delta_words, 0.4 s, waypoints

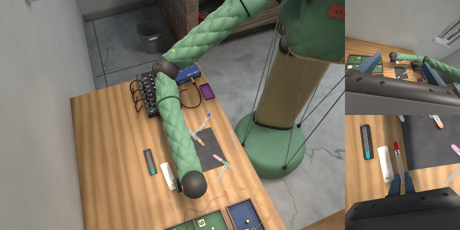R -25 1013 349, -17 89 43, 93 0 36, 12. L 380 464 179, -93 32 19, 9 -29 95, 110. Camera 1896, -6 83 55, 100 8 0

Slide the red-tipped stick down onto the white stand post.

R left 24 down 1 near 2 tipaway 0 close 3 L right 1 tipaway 0
